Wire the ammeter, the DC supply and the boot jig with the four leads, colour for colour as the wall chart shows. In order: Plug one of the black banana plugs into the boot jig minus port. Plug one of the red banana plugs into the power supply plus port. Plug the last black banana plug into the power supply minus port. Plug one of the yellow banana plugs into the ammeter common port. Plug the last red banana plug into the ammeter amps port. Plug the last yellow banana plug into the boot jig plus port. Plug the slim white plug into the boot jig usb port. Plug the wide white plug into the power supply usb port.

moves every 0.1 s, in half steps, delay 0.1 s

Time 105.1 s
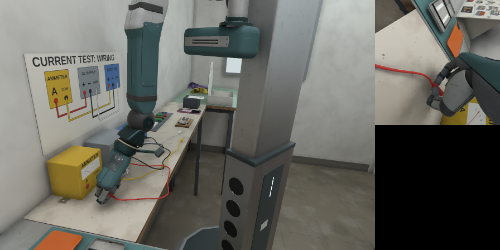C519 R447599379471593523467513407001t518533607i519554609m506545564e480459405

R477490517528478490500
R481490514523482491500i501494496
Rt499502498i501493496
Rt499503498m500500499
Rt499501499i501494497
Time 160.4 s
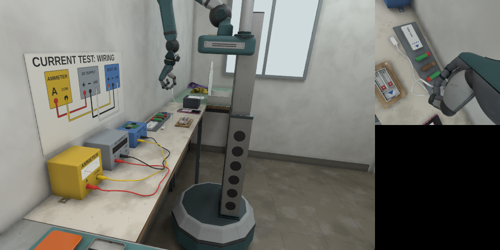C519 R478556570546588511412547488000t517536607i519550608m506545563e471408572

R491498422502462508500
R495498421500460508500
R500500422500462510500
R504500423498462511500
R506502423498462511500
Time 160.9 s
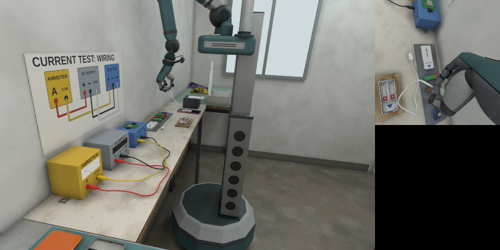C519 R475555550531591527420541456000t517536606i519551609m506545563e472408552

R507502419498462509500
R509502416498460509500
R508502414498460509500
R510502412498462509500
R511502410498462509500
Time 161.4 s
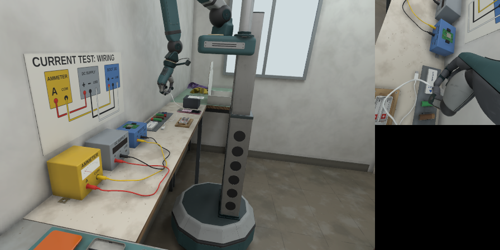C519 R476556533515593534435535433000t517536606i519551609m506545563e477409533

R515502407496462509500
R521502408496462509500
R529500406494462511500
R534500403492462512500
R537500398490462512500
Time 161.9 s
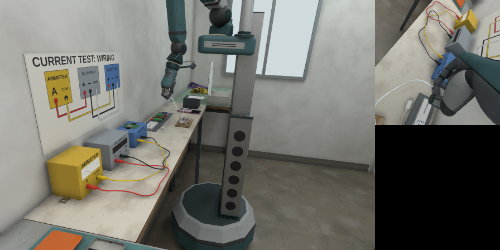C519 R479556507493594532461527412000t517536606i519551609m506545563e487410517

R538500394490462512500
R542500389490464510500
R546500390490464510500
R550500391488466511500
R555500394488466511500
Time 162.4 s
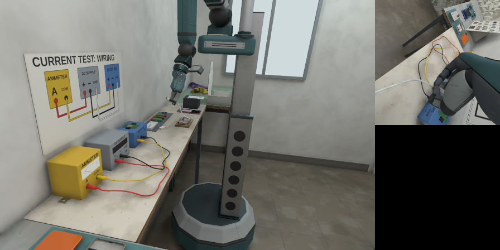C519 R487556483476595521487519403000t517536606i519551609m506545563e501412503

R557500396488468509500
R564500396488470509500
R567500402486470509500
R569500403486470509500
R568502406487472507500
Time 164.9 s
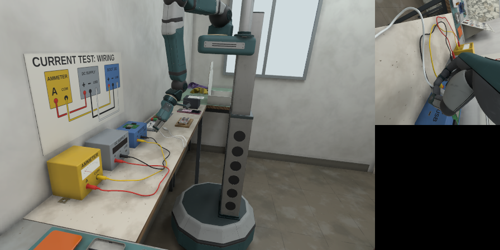C519 R467590483453588507486501401000t517536606i519551609m506545563e485451499

R484554522495506505500
R484542510
R485534505498504502500
R490520502
hold
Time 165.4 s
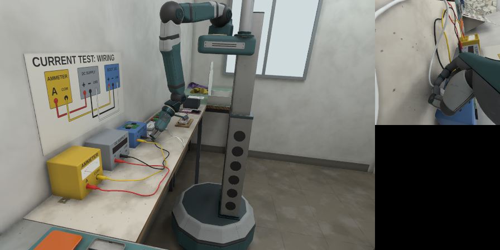C519 R463602487450587507481497402000t517536606i519551609m506545563e482467502

hold
R503500505498510490500
R506496511493520479500
R509496512491526475500
R511494512491528475500
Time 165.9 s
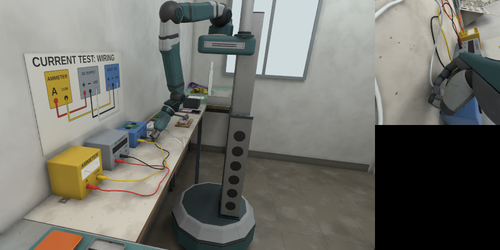C519 R464601488459591508472496404000t517536606i519551608m506545563e481466503

R511496514491528475500
R509496512491528477500
R507500513493528477500
R504504511493528477500
R503508512493530477500
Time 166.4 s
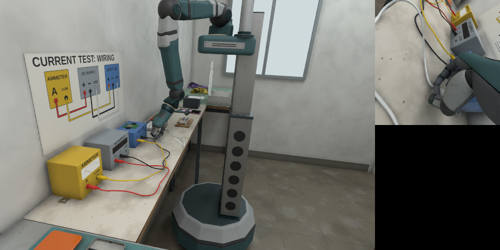C519 R467601491481598508449497414000t517536606i519551608m506545563e480463504

R501508512493528479500
R500506508495518487500
hold
hold
hold
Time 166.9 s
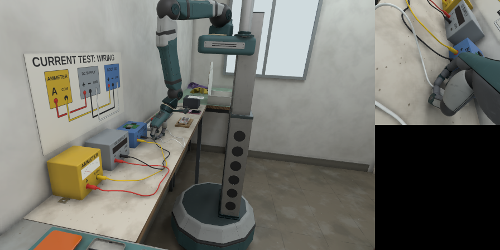C519 R468603492494600506435500424000t517536606i519551608m506545563e478462505

Rt501505497i501497496m500500502
Rt501499500i500505498m500499503
Rt500495500i498511499m500499510
R500500500t500493502i498512500m500499506
Rt500494501
Rt500498500i500503500m500500502
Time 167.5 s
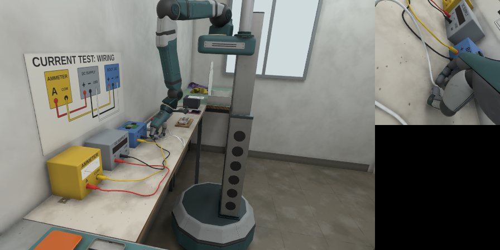C519 R468603493494600506436500424004t518533606i518560607m507544570e478463505

hold
Rm500500502
Rm500500503
hold
hold
R493496504500502500500
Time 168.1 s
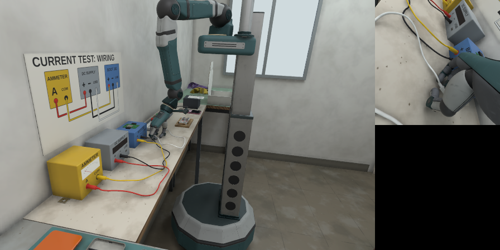C519 R468603493493600506436500423007t518531606i518563607m507544574e478462505

R483492508500504500500
R479490509500506500500
R479492509500506500500
R487494505
hold
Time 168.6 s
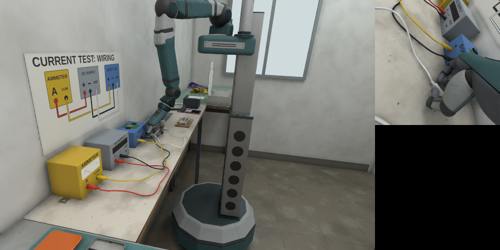C519 R464601494494600506433500426007t518531606i518563607m507544575e476461507

hold
hold
R495500497497500505500
R494498493493500508500
R494498493490500510500
R492498493490500510500
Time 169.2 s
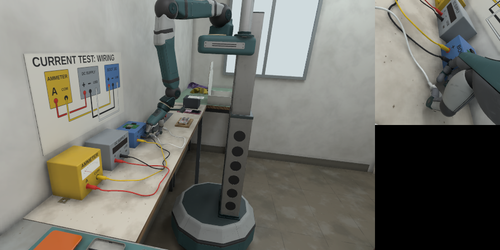C519 R463601493490599503433496426007t518531606i518563607m507544575e476461508

R492500493490500510500
R492500493492500510500
R492498493492500510500
R490498492492500510500
hold
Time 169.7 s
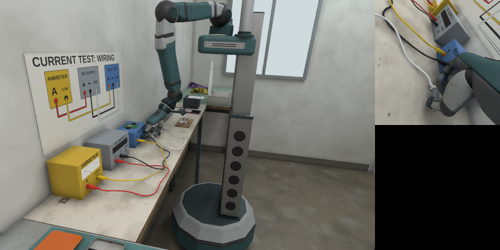C519 R461600491482598496434484427007t518531606i518563607m506543574e476465508

R495498497497500503500m499501501
R495498497
hold
Rm500502501
R497500497500502498500
R503502495502504489500m500502502
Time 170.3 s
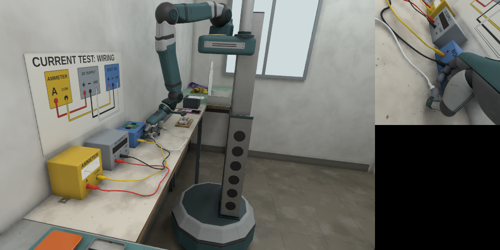C519 R460600491479598494434481427007t518531606i518563607m506543573e476467508

R509504496506508478500
R513506495506512472500m501501502
R515506495507512474500m501500500
R509508496506508480500
R502512498504506489500m500499499
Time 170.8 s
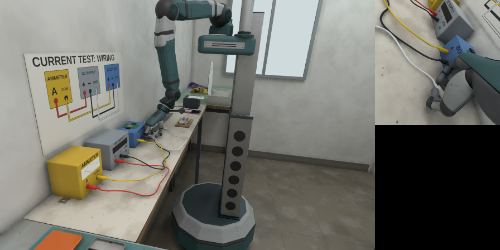C519 R464602490496600498427496432007t518531606i518563607m506544575e477463507

R498510498503504493500
hold
Ri499500501
Ri499501501
Rt500505500i500496501
hold
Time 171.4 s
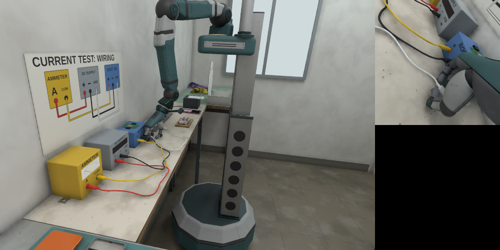C519 R464603490500600500425500434006t518531606i518562607m506544574e477462507

Ri500496501
R502504502i501495500
Rt500501500i501495500
Rt500501500i501495500
Rt500497500i500496500
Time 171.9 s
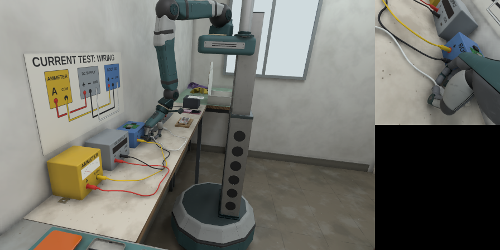C519 R463603490500600500425500434000t518536606i519556607m506544574e477462507

Ri500496500
Ri500496500
Ri500496500
hold
Ri500496500
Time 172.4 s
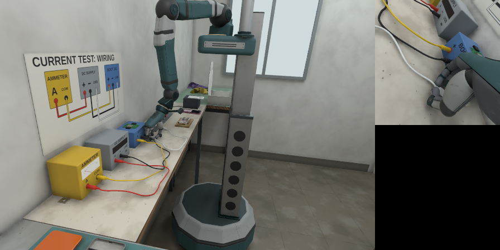C519 R463603490500600500425500434000t518533606i519551607m506543574e477462507

Rt500501500i500500501
Rt500504499i500498499m500500499
Rt501507497i501496497m500500497
Rt501508497i501494497
Rm500500497
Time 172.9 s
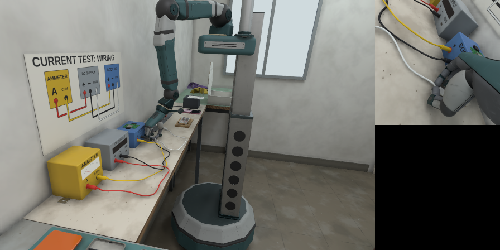C519 R464603490500600500425500434000t518534606i519550607m506544573e477462507

Rm500500497
Ri501494497m500500497
Rm500500497
Rm500500497
hold
Rm500500497
R500502502500498502500t501508496m500500497
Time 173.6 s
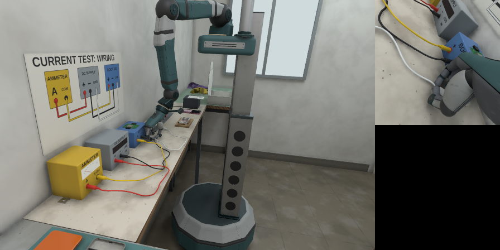C519 R463603490500600500425500434000t518535606i519550607m507544567e477462507

R504498501503494503500
R510492500506486507500i502493496m500501498
R510490498507478513500t501507497
R507492494510472516500t501504499i501496498m500501500
R503496493510470518500m500500502
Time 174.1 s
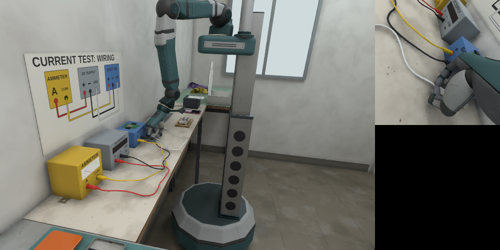C519 R465602490497600502430499429000t517536606i519550608m507544564e478462506

R503496493510470518500i501496497m500499503
R505496495510470518500
R503496493510470520500m500500503
R499498494510470520500
R497502495512472520500
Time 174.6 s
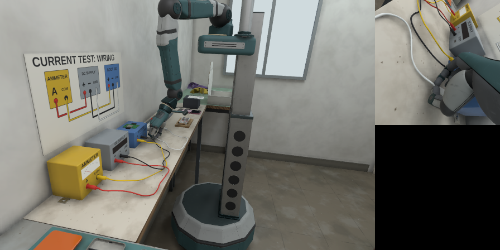C519 R465601488477597509453497412000t518536606i519550608m507544566e480462504

R495504497512472520500
R495504497513472522500
R497504497511472522500
R497504497511474522500
R498504498507482515500
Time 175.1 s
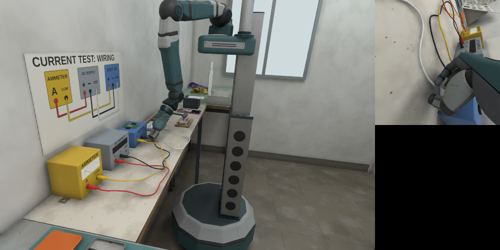C519 R463601487459591511475500403000t518536606i519550608m507544568e481464503

hold
hold
R498500500
hold
R498500500500502498500
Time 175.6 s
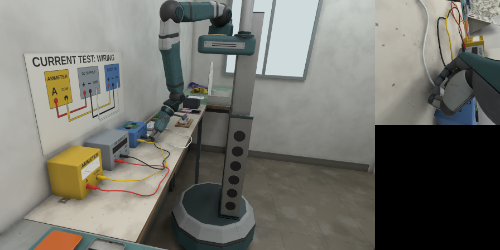C519 R462601487450586510485503401000t518536606i519550608m507544568e482466502

R499498504489510498500
R497496507479518498500
R497498505483514498500
R497500503492506500500
R498500500
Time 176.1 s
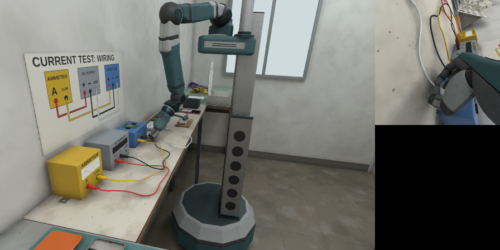C519 R462601487452588506476493403000t518536606i519550608m507544568e481467503

hold
hold
R497500503
R495500503500502500500
R493500504
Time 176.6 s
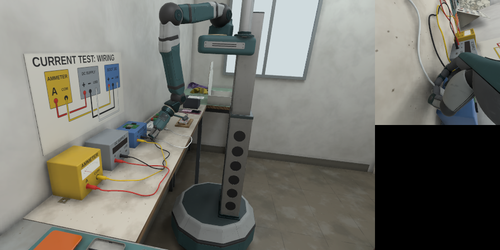C519 R462601488452587505476493403000t518536606i519550608m507544568e481468503

R492500502
R492500502500502498500
R490500502
R492500502500502500500
hold
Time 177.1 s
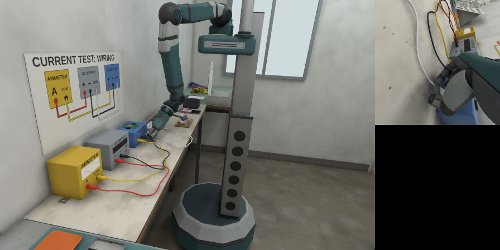C519 R461601488452588506474493404000t518536606i519550608m507544568e480468504

hold
R492500500
R488500501
hold
R492500502500502498500
hold
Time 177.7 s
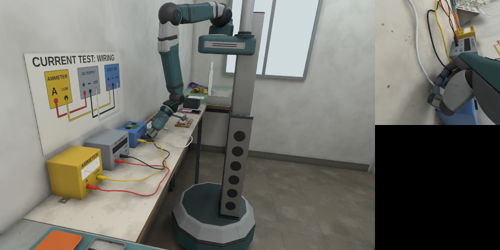C519 R460601488452587506474493404000t518536606i519550608m507544568e480468504

hold
R496496499
R500490498500500500500
R502488498
R500486498500500500500
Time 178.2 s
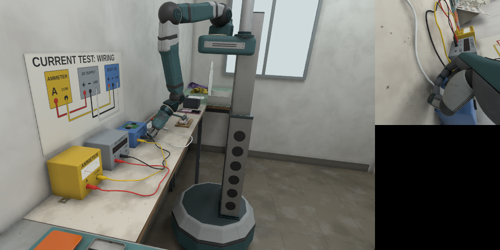C519 R460600488452588506474493404000t518536606i519551608m507544568e480467504

R500486498
R500486498500500500500t500505498i501494496
R500486498i501493496m500500499
R500486498t500506497i502492495m500500498
R500490498500500500500
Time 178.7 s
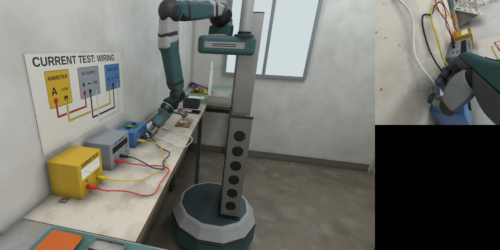C519 R461597488453588506475493404000t518536606i519551609m507544567e480464504

R498496500t500508496m500500497
hold
hold
R496500501
R494500501i502491494m500501499
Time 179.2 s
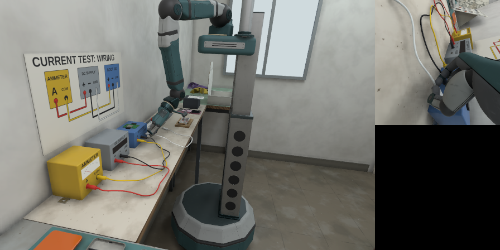C519 R461596487453588506475493404000t518536606i519551609m507544564e480463503

hold
R492498500
R490498500500502500500
R490498500
R490500500
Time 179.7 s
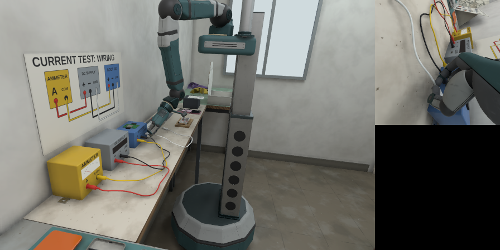C519 R460596488453588506474493404000t518536606i519551608m507545563e480463504

R488500501
R486500501
R486498501498502500500
R490500502
R488498501
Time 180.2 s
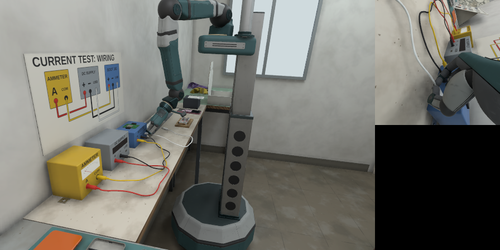C519 R459596488453588507473493404000t518535606i519551608m507545563e479463504

hold
hold
R494498499
R500500498500498500500
hold
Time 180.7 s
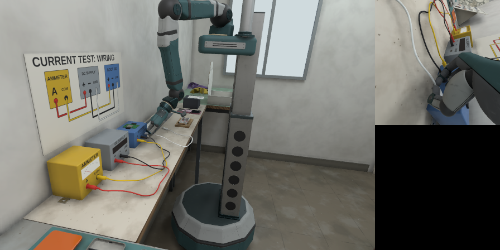C519 R459596488452588507473493404000t518535606i519551608m507545563e479463504

hold
R498498500
R498498500
Rt500508497i502492495
Rt500505498i501497496m500499501
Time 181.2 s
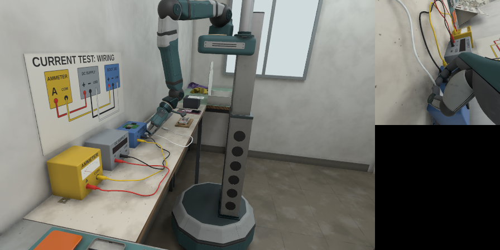C519 R459596488453588507474493404000t518535606i519551608m507545563e479463504

Rt500498501i500507499m499499504
Rt499494501i498513499m499497508
Rt499493502i498514500m499499509
Rt499492502i498509501m500500506
Rt499494501m500501503
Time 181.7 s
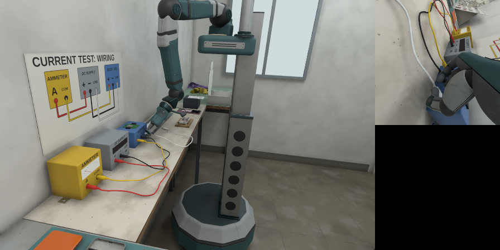C519 R459596488452588507474493404008t518530607i518564608m506543572e479463504

Rt500498499m500500502
Rt500501499
Rt500502499m500500501
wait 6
R516478499498498500500t500498500i500502500
R530456498498494500500
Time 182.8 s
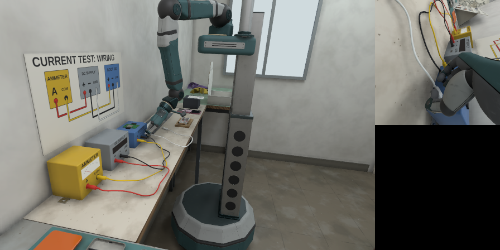C519 R459596488452588507474493404011t517528607i517566608m506543574e479463504

R542438503500494498500
R544438515501498494500
R534464546499512486500
R522498573496526482500
R513516587496534480500
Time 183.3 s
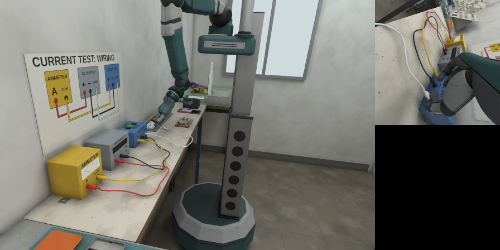C519 R469584491456590506474493404014t517527607i517568608m506543574e482451502

R513520587498534480500
R514518583498536480500
R515520581496536480500
R513518579496536482500
R512516573497534484500
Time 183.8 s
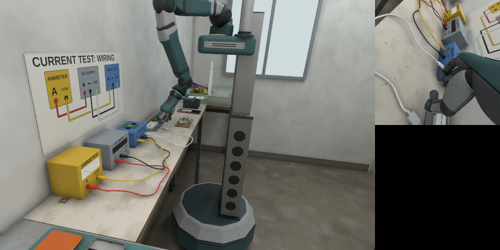C519 R474589512476596512445497416014t517526607i517568608m506543574e473456512

R508510547498522490500
hold
R499500504
hold
hold
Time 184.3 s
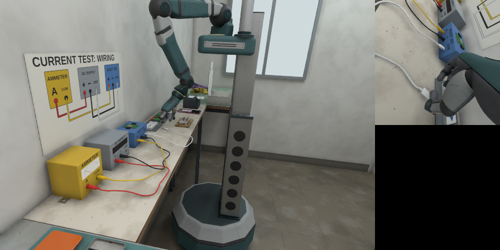C519 R476591522485598514432500426014t517526607i517568608m506543574e468459518

hold
R500500500500500500500
R498500500
hold
hold
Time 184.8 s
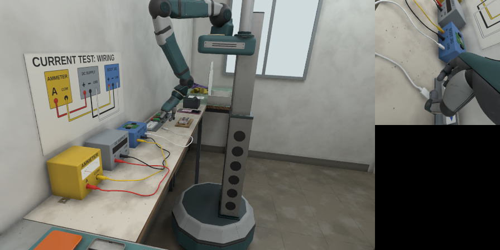C519 R476591522485598514432500426014t517526607i517568608m506543574e468459518

hold
R504522499
R507544496498502498500
R507548496497502497500
R503538497
